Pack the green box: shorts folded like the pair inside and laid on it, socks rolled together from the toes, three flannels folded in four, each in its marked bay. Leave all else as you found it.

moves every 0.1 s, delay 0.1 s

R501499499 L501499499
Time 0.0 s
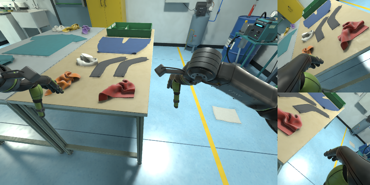C541 R537582340500600501500499600096t515488623i521606624m504606625r487607622l472604602e604565294 L422574322500600501500501400096t515512623i521394624m504394625r487393622l472396602e372569259 E500541

E490504
E466514
E432528
E400542
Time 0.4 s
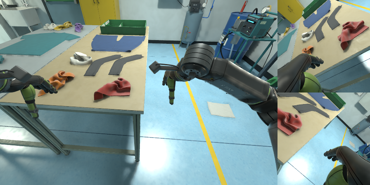C543 R528581343500600501492499600096t515488623i521606624m504606625r487607622l472604602e599564302 L415574317500600501507501400096t515512623i521394624m504394625r487393622l472396602e370569250 E495543

E380551
E376552
E391546
E420533
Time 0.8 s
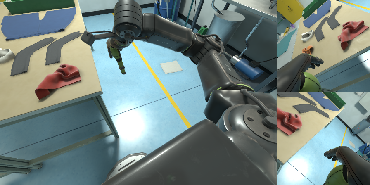C553 R478578347500600501452499588096t515488623i521606624m504606625r487607622l472604602e560560339 L386570276500600501548501412096t515512623i521394624m504394625r487393622l472396602e373565196 E471553

hold
hold
hold
hold
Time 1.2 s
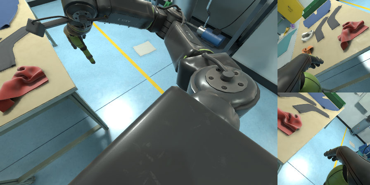C560 R448576338499600501430499571096t515488623i521606624m504606625r487607622l472604602e528558353 L378568246500600501570501428096t515512623i521394624m504394625r487393622l472396602e387563165 E455560

hold
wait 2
R501498499 L501497499
R501493499e500494500 L501492499e500494500
R501485500e500486500 L501485500e500486500
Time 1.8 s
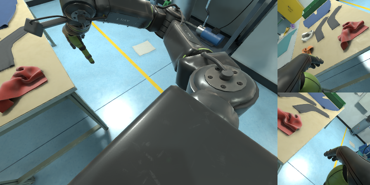C560 R447575338500600501430499571096t515488623i521606624m504606625r487607622l472604602e528558353 L378568245500600501570500429096t515512623i521394624m504394625r487393622l472396602e387563165 E455560

R501478500e500480500 L501479500e500480500
R501474500e499477500 L502474500e499478502
R501473500e499476500 L502472500e498477503
R502476500e500478500 L501475500e499478502
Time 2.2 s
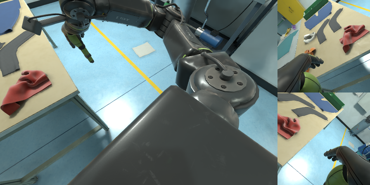C560 R447574338499600501430499571096t515488623i521606624m504606625r487607622l472604602e527559353 L378566245500600501570501429096t515512623i521394624m504394625r487393622l472396602e387564165 E455560

R502478499e500478500 L501478499e500479500
R501478499e500479500 L501478499e500480500
R501479500e500480500 L502479500e500480500
R501479500e501480500 L502479500e500480500
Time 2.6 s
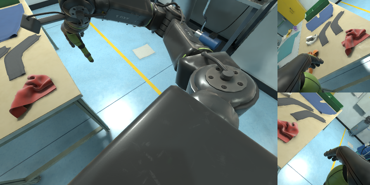C560 R447574338499600501430499571096t515488623i521606624m504606625r487607622l472604602e527558353 L378566245500600501570501429096t515512623i521394624m504394625r487393622l472396602e387564166 E455560

R501479500e501480500 L501479500e500479499
R501479500e500480500 L501479500e500479499
R502482500e501482500 L501481500e501481499
R502487499e502485500 L501486499e502483496
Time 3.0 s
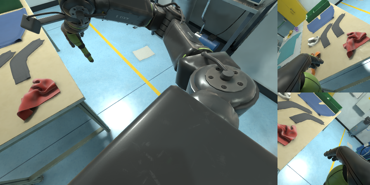C560 R447574338499600501430499571096t515488623i521606624m504606625r487607622l472604602e527558353 L378566245500600501570500429096t515512623i521394624m504394625r487393622l472396602e387563165 E455560

hold
hold
R501499500 L502499500
hold
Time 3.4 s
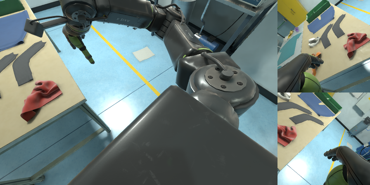C560 R447575338500600501430499571096t515488623i521606624m504606625r487607622l472604602e528558353 L378568245500600501570500429096t515512623i521394624m504394625r487393622l472396602e388562164 E455560

hold
E503500
E521496
E551489
E586481
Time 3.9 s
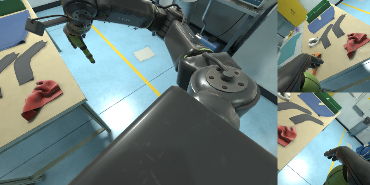C560 R449575339499600501431499572096t515488623i521606624m504606625r487607622l472604602e530558352 L379568247500600501569501427096t515512623i521394624m504394625r487393622l472396602e386562167 E456560

E613475
E625472
E619473
E597478
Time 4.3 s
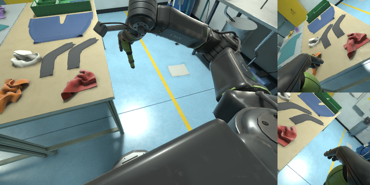C556 R489577349500600501460499592096t515488623i521606624m504606625r487607622l472604602e569559334 L391569287500600501540501408096t515512623i521394624m504394625r487393622l472396602e371564208 E476555

E562486
hold
hold
hold
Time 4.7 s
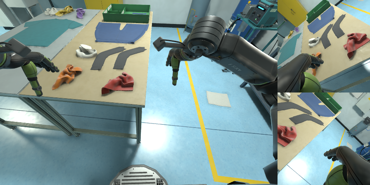C550 R536578342500600501499499600096t515488623i521606624m504606625r487607622l472604602e604561297 L422571324500600501500501400096t515512623i521394624m504394625r487393622l472396602e372566260 E499550

hold
hold
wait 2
B501497499
B503490498
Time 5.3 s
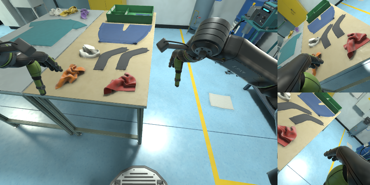C550 R537578342500600501500499600096t515488623i521606624m504606625r487607622l472604602e605561295 L423571325500600501499501400096t515512623i521394624m504394625r487393622l472396602e373566261 E500550

B506482497
B509474496
B511466494
B513459493
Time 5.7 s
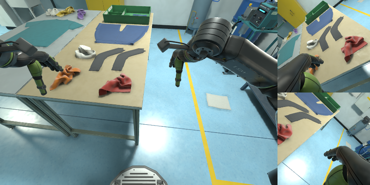C550 R538578342500600501501499600096t515488623i521606624m504606625r487607622l472604602e605561295 L424571325501600501499501400096t515512623i521394624m504394625r487393622l472396602e372566262 E500550

B515454492
B517449491
B519443490
B520439489
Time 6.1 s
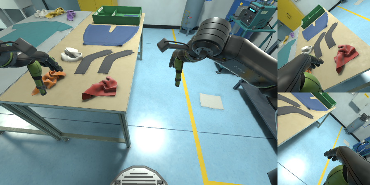C550 R538578342500600501501499600096t515488623i521606624m504606625r487607622l472604602e606561295 L423571325500600501499501400096t515512623i521394624m504394625r487393622l472396602e373566262 E500550

B521436489
B521434488
B521432488
B522432488
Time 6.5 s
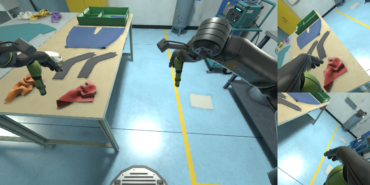C550 R538579342500600501501499600096t515488623i521606624m504606625r487607622l472604602e601561294 L423571325500600500499500400096t515512623i521394624m504394625r487393622l472396602e369566260 E500550

B522432489
B521434488
B521436489
B520440489
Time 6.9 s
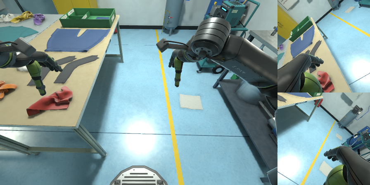C550 R537579342500600501500499600096t515488623i521606624m504606625r487607622l472604602e601561294 L423571325500600500499500400096t515512623i521394624m504394625r487393622l472396602e369566259 E500550

B518444490
B516449491
B515454492
B513460493
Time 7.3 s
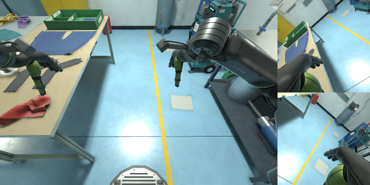C550 R537579341500600501500499600096t515488623i521606624m504606625r487607622l472604602e601561294 L423571324500600500499500400096t515512623i521394624m504394625r487393622l472396602e369566260 E500550

B511467494
B509475496
B506483497
B503490498
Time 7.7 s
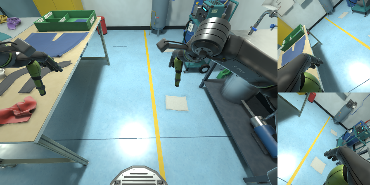C550 R537579342500600501500499600096t515488623i521606624m504606625r487607622l472604602e603561295 L423570324500600501499501400096t515512623i521394624m504394625r487393622l472396602e370566260 E500550

hold
B502500500
B505501500
B509501500
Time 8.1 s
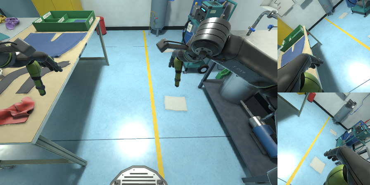C550 R537578342500600501500499600096t515488623i521606624m504606625r487607622l472604602e605561296 L423571325500600501499501400096t515512623i521394624m504394625r487393622l472396602e372566261 E500550

B512500500
B515500500
B518500500
B521501500
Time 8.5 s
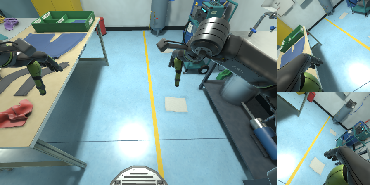C550 R537578342500600501500499600096t515488623i521606624m504606625r487607622l472604602e605561295 L423571325500600501499501400096t515512623i521394624m504394625r487393622l472396602e372566261 E500550

B524501500
B527500500
B530500500
B533501500
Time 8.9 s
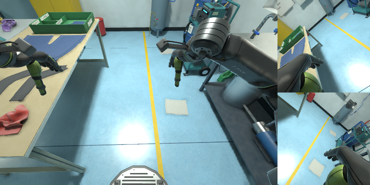C550 R538578342500600501500499600096t515488623i521606624m504606625r487607622l472604602e605561294 L423571325500600501499501400096t515512623i521394624m504394625r487393622l472396602e373566260 E500550

B535501500
B538500500
B540500500
B543501500
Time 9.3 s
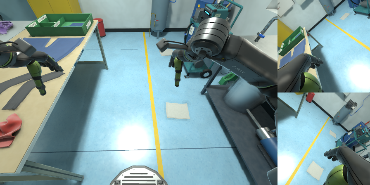C550 R537578342500600501500499600096t515488623i521606624m504606625r487607622l472604602e605561293 L423571325500600501499501400096t515512623i521394624m504394625r487393622l472396602e373566260 E500550

B545501499
B547501499
B549501500
B552501500
